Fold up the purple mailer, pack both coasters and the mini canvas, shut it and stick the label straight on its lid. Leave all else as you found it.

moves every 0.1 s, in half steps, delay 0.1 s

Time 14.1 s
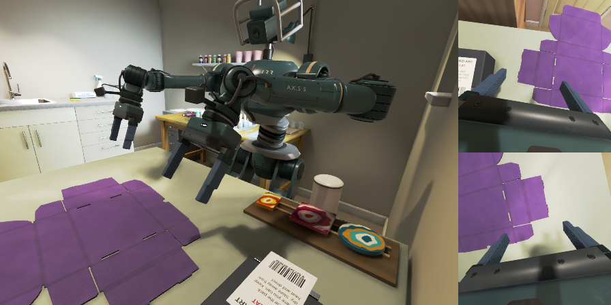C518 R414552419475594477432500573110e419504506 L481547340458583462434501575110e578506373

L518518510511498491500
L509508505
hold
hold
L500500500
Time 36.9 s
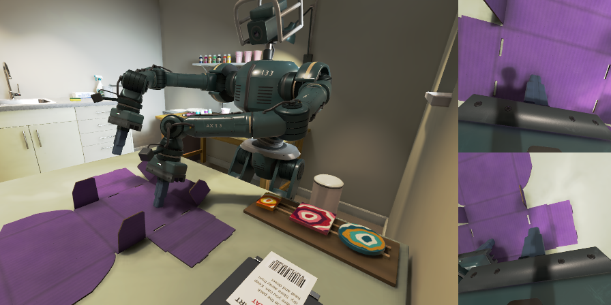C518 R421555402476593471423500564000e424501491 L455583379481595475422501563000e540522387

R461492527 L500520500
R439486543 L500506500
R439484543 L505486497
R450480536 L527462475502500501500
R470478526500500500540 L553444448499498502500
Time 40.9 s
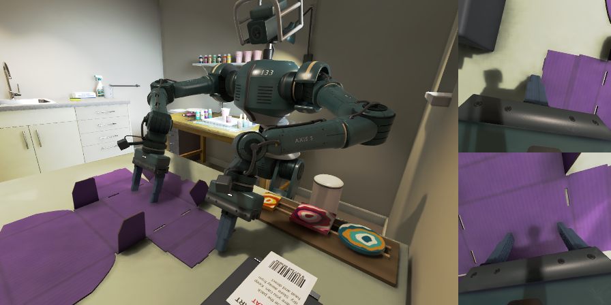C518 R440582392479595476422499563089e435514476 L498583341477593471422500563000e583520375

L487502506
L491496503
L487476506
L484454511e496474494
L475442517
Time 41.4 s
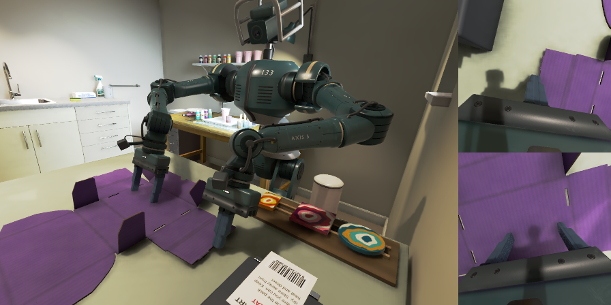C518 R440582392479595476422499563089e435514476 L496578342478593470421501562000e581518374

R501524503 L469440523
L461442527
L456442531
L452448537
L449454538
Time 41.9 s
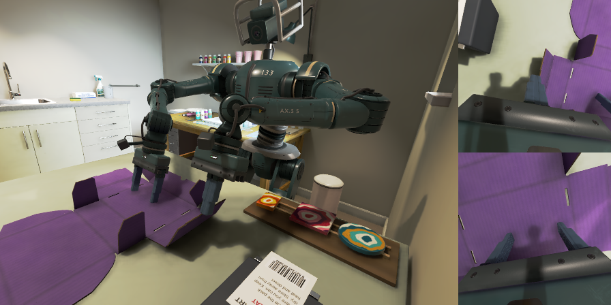C518 R440582392479595476422499563089e435514476 L489564348477593470422501562000e577513374

L447462537
L447470539
L444480540
L444490540
L444500540
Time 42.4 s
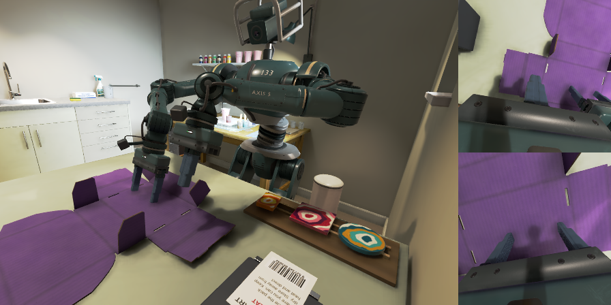C518 R440582392479595476422499563089e435514476 L475555359477593470422500562000e564510375

L452506535
L491500503
R501522503504500499460 L534492469
R501506503504500499460 L557484450e558486484
R494488506503500499460 L559484450
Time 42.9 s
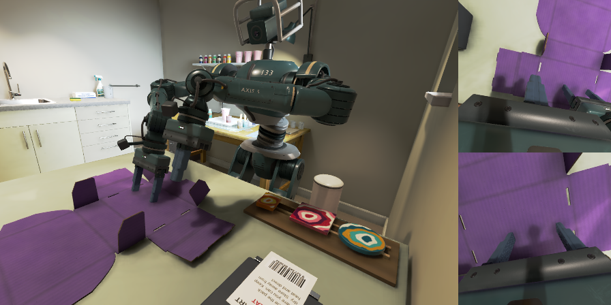C518 R441582391480595476422499563074e435514476 L475554359477593470422500562000e562509375

R459464520500500500460 L549480462
R432446532496500499460 L530478479
R414460549496500501460 L487488515503500497500
R408486560497500501460 L444504553506500494500
R407498564497500501462e460492575 L421512572508500494500
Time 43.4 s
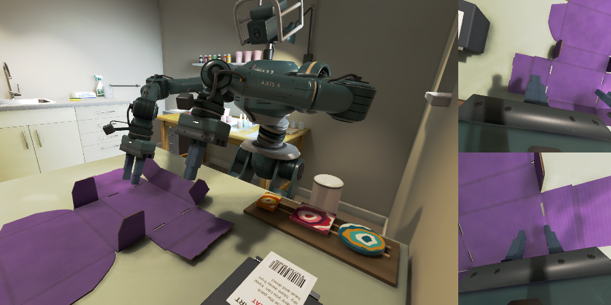C518 R424574402480595475422500563029e426510489 L476550359479594473422500563000e563507375

R406500565497500503500e465490573 L421518572506500496500
R409500564497500503500 L434542564503500497500
R409500564497500503500 L443566557503500499500
R407500564497500503500 L450580549
R412506561497500503500 L456588544
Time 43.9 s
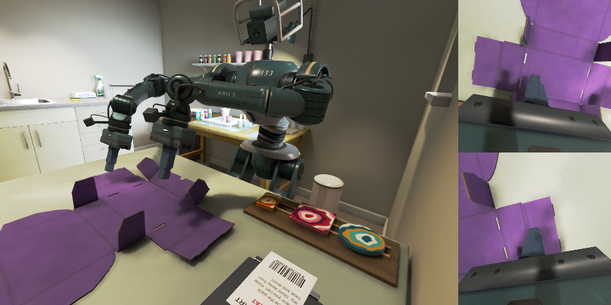C518 R399574419478593472422500563000e418509508 L459563375481595476422500562000e545513382

R440530541 L471594530500500500500
R470554520 L484594516e481538519
R492552506 L495576503
R499534502 L500550500
L502524501
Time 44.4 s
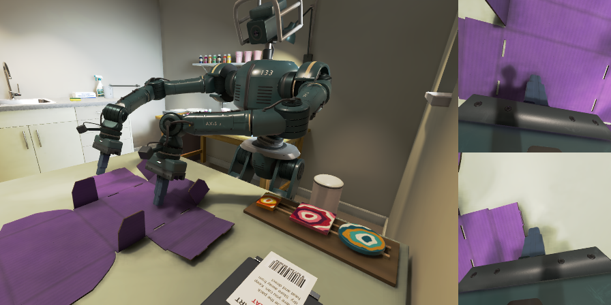C518 R391583425477593471422500563000e418513513 L455582379481595476422500562000e540521386

R502510501 L501514503
hold
hold
R500490500494500487500 L501520503
R501472498484498478540 L501522503
R503464492479498474540
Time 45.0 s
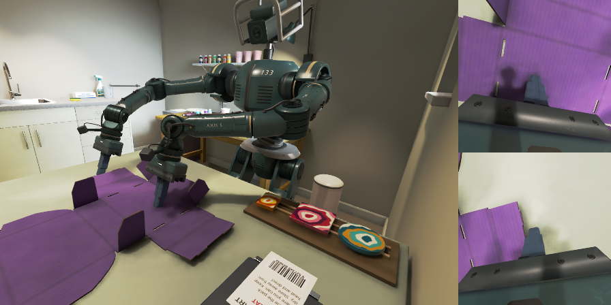C518 R391583425479593469422504562000e418514513 L455583379480595475422500562000e540522386

R513472487480500472540
R516484484480500472535e499502516 L501524503
R516496484481500475500e499508508
R513506485487500483500e501516503
R513516485494500492500e504514501
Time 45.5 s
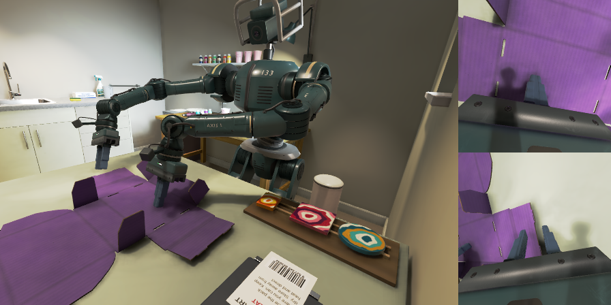C518 R394576422501588452426533559036e417515519 L455583379480595475422500562000e540522386

R510522489
R508522490
R510516491
R513508487
R512504489
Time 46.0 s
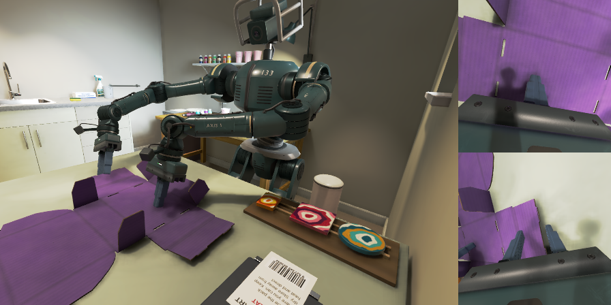C518 R397580420504586449427537558044e418518517 L455583379480595475422500562000e540522386

R507498492499500497500
R504480495494500492500
R504458493488500485500
R510446491488500485500
R513446487491500489500
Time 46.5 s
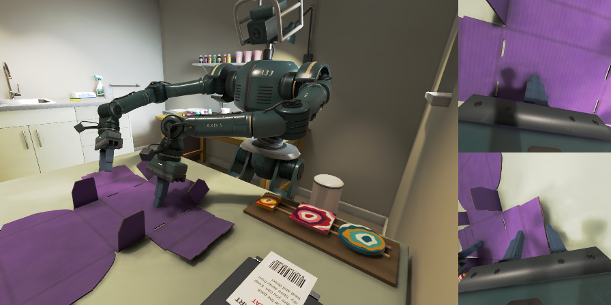C518 R400575418508583446430544556044e418517518 L455583379480595475422500562000e540522386

R508464490496500492500
hold
hold
hold
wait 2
R497504495
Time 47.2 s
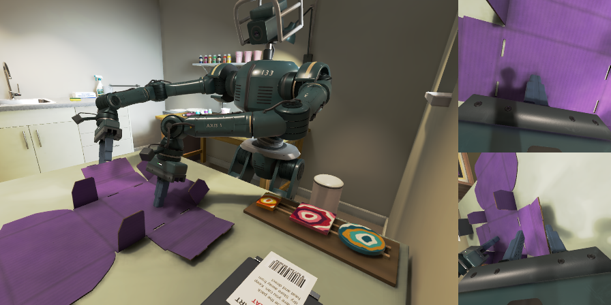C518 R402568417513581442432550554044e417516519 L455583379480595475422500562000e540522386

hold
R497504497
hold
hold
R514478484
R531454470e498474487
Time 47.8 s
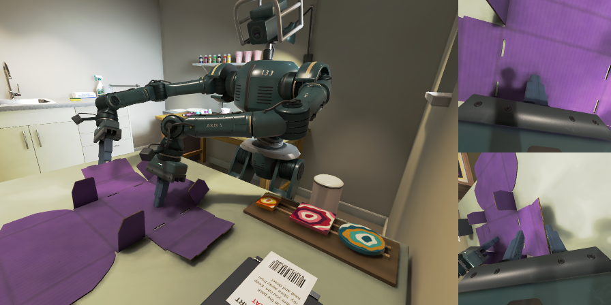C518 R401568416513581442432550554044e417516519 L455583379480595475422500562000e540522386

R544446462501498503500e499466478
R548456459504498506500
R553466457508500509500
R556474453508500509500
R558486452509500510500
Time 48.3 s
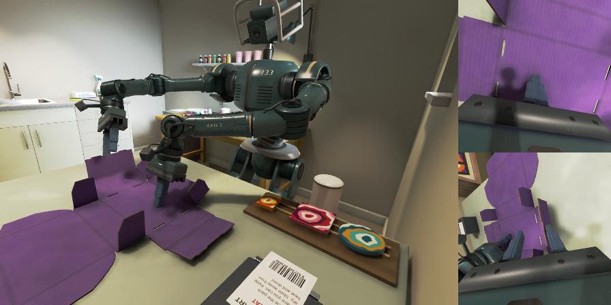C518 R413555407509583445430544556044e418508510 L455583379480595475422500562000e540522386

R556496453509500511500
R555504455508500509500e516480446
R544508462506500506500
R507502492506500506500
R464492526506500506500 L501520503
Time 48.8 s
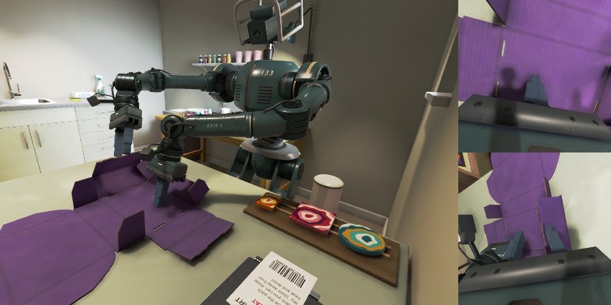C518 R426553396502587451427535558044e421504498 L455583379480595475422500562000e540522386

R439486543508500509500 L501504503
R439486543511500512500 L505482497503500499540
R452480535513500517500 L523456474502500501540
R471480524516500520540 L545440448503498505540
R514496496519498519540 L564458435506498513532
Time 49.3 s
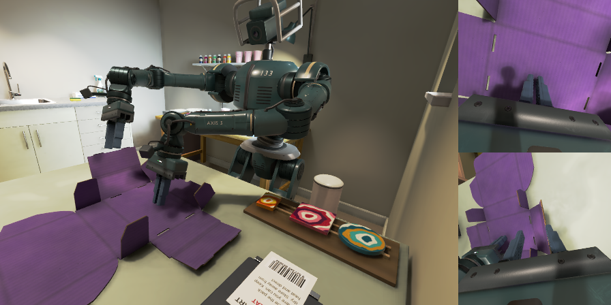C518 R414550405493591458424522561044e419500503 L457579378481595476422500562012e542520385

R553514467523498514540e530478430 L574486432511500518500
R575530453521500511533 L578500431512500521500
R573540457516500510500 L580500432511498523500
R565558465509500505500 L577498433511498523500e609506488
R556572472506500502500 L577500433511500523500e601504496
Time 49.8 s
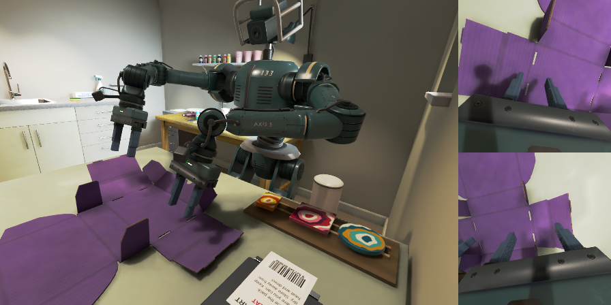C518 R426554398481595474422501562084e427497487 L476573360466593484422482560044e569520375

R551580475 L574508436512500521500e592504503
R548582478 L568518443510500520500
R530584487 L539532467506500513500
R513584494 L510542491
R500568500 L495530503
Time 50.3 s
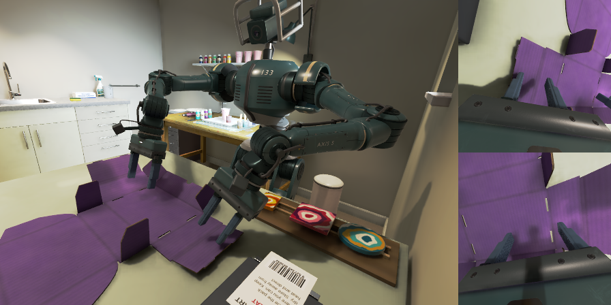C518 R439574392480595477421499562090e434507477 L493577345450586492427463558044e590522376

R500544500
R501522498
R503520499500500500500
hold
L498506499
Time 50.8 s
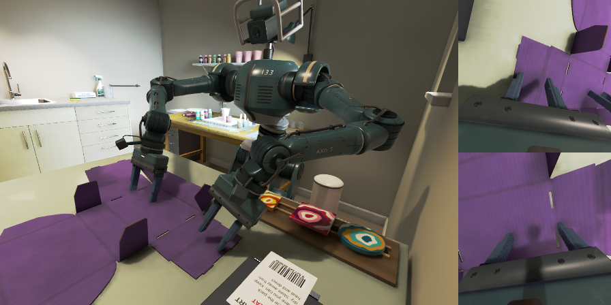C518 R439582392479595476422499562090e435511476 L492580346450586492427463558044e590524376

R502518501 L498504499
R502504501 L498492499
R503490499 L498478499
R508476494e502482494 L504470495
R513470487e509480486 L510474491
R521488475500504500500 L513488473500502500500
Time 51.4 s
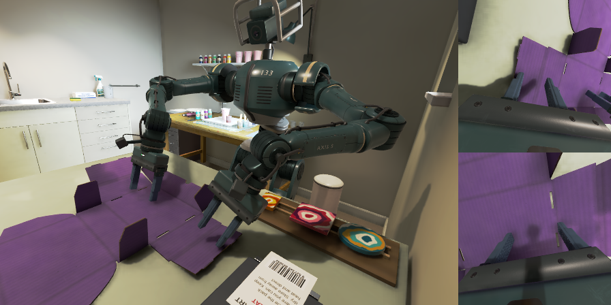C518 R440579391480595477421498562090e435509475 L493576345450586492427463558044e591522376

R526510467500506500500 L517500457500506500500
R521524475 L513518467
R506524489500502500500 L507524485
R498524499 L500526500
R500520500 L499522502
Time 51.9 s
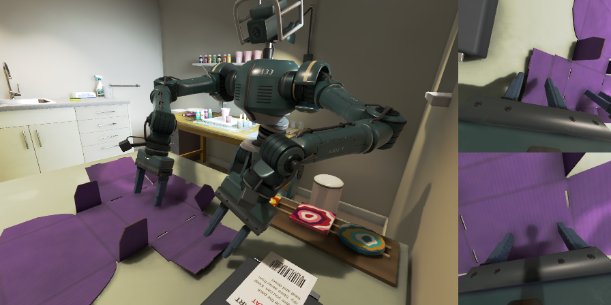C518 R444582386479595477423499564089e441512470 L496578339450586494429463560044e590523376

R499520502 L498514499
L499508497
hold
hold
hold
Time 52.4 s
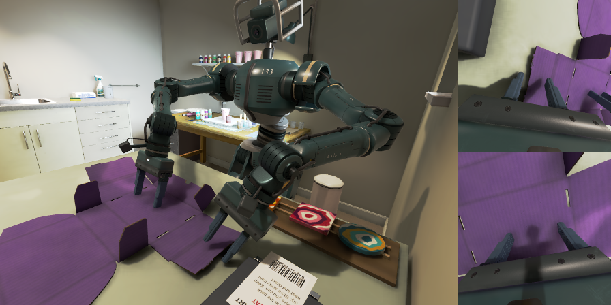C518 R444582386479595476423499564089e440512470 L496580339450586493429463560044e589524376

hold
hold
L499504497
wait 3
L493502502
R500522500 L487504506
L487504508
L487504506
L490502505
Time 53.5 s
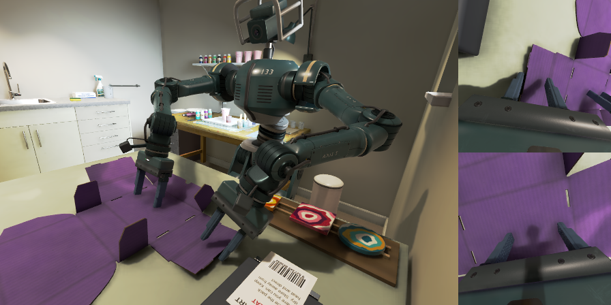C518 R444582386479595476423499564089e441512470 L494580340450586493429463560044e588524376

L491498503502500501500
L492480504508500509500
L490458505512500515500
L484446509514502515500
L481440513511502512500
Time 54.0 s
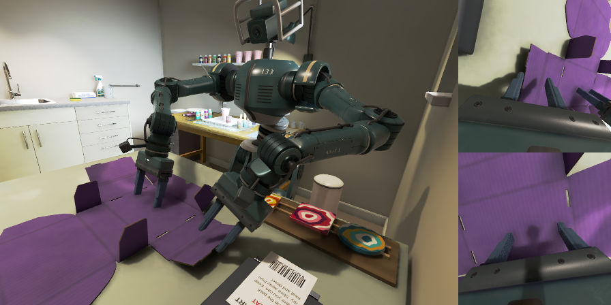C518 R444582386479595477423499564089e441512470 L492574341445583498431456557044e589523376

L472440520506500508500e498480493
L463442528e486478491
L455448533499500497500e473476491
L449454538496500494500
L446464541494500492500
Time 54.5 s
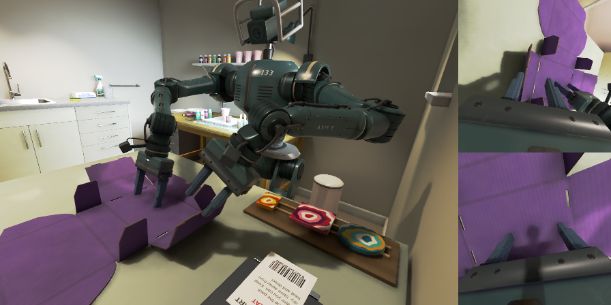C518 R444582386479595477423499564089e440512470 L483557350443582499432453557044e585517374

L444474542493500489500
L441486543493500489500
L440496545493500489500
L444506542492500491500
L452510535494500492500
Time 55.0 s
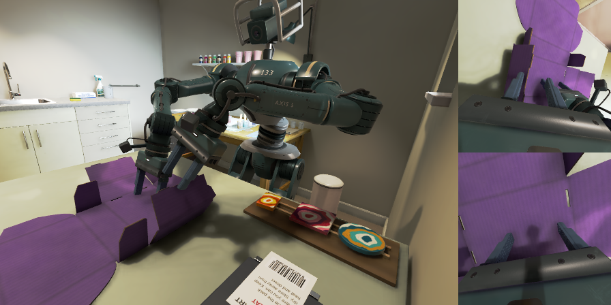C518 R444582386479595477423499564089e440512470 L468553362450586493429464560044e570514374

L491504503494500492500
L532494468494500492500
L555486451492500491500
L555484451489500488500e530472493
L543482460487500483500e518468496
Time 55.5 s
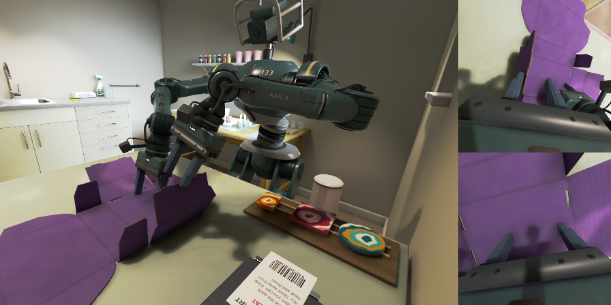C518 R444582386479595477423499564089e440512470 L474551357457589487426473562044e570512374

Re506504496 L527482463483500482460e499474497
L486490455477498488460
L443500443470498496460
R499522502 L418514437470498502467
L410526434473498506500
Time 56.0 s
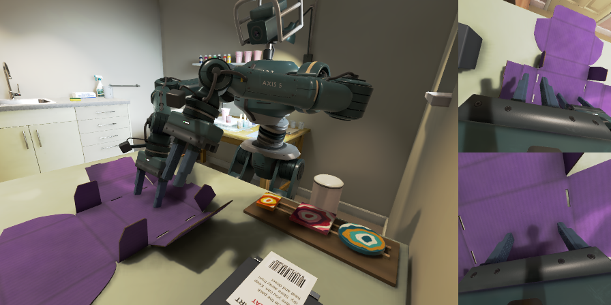C518 R444582386479595477423499564089e441512470 L471548345466588468424493564020e566506374

L411540438477498507500
L417552447482500504500
L431570456
L446580467
L468556481
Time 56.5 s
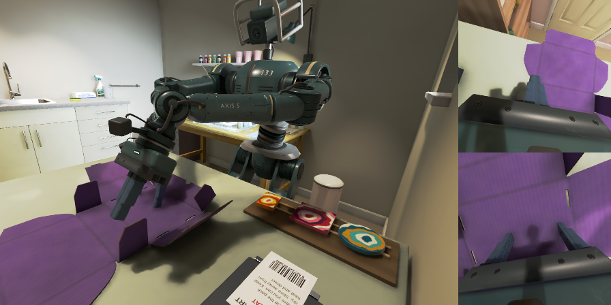C518 R444582386479595476423499564089e440512470 L450563331463582455423500564000e539513385

hold
L497506497
hold
R499524502
R499532502 L504510501
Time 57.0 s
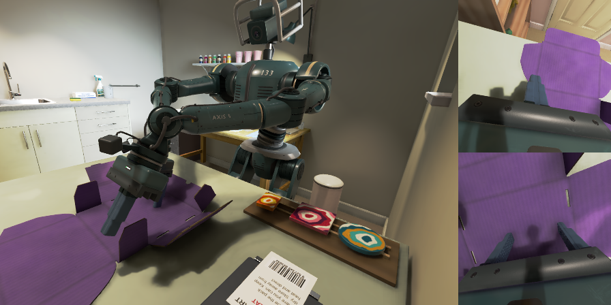C518 R444582386479595476423499564089e440512470 L448565330463581455423500564000e536515387

R499540502 L510516508
R499542502 L514516509
L511508510
L512500515503500499500
L515494518505500497500
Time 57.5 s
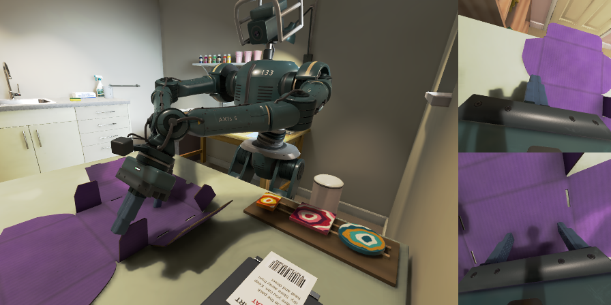C518 R444582386479595476423499564089e441512470 L452566334462581455424500564000e543516383

L521492524506500494500e531482483
L524490529506500494500e529482482
L526496534509500492500
L530508536511500493500
L532514536509500492500
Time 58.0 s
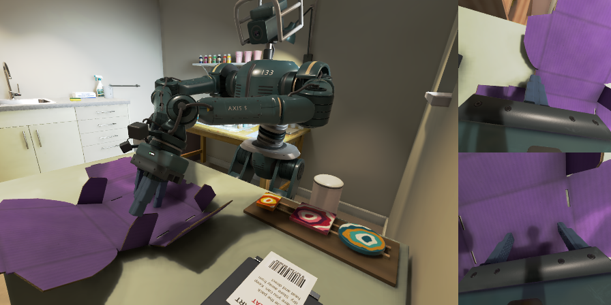C518 R444582386479595476423499564089e441512470 L458561341465584458423500564000e549512380

L530520537509500492500
L528528537510500491500
L524532535509500492500
L521536532509500492500
L518540527509500492500
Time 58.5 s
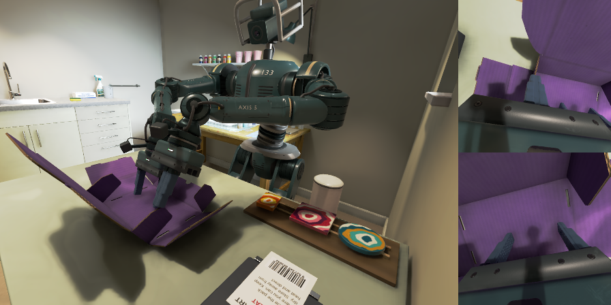C518 R444582386479595476423499564089e441512470 L466564351469587462423500564000e557513377

L516544522508500494500
L511546516506500496500
L507542511
R499534502504500499460 L503538503
R500500506504500499460 L499530496
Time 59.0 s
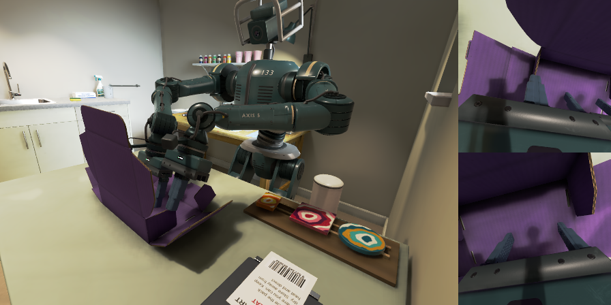C518 R444582386479595476424499564086e441512470 L470571358471589466423500564000e560516377

R499460515505504497460 L496522492503500499500
R499426527503528492460 L500522494
R506418538502556488460e480450516
R507440547501574484460e484462516 Le497502501
R509458549503584480460e483478520
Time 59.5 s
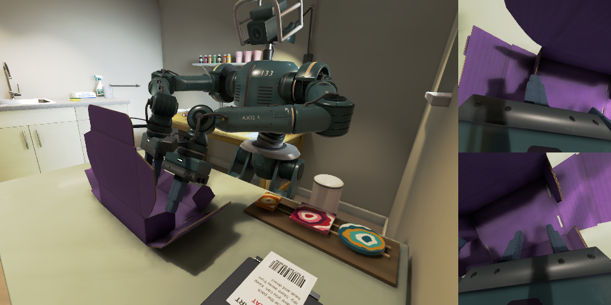C518 R445568393479596483444503583044e437505473 L469571357471589466423500564000e560517376

R508466551503590480461e483484520 Le497500501
R509468549503590480500e482488523
R502474549503588480500e477494530
R493484552503588478500e473494537
R479496556503590480500
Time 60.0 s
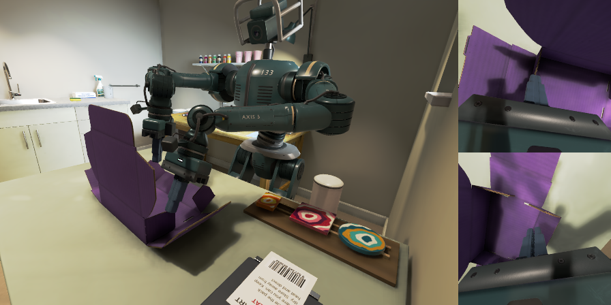C518 R447560407490599496521506598000e432501479 L469571357471589466423500564000e560515376

R469500553502584482500
R478504535502552488500
R490504511502520494500
hold
hold
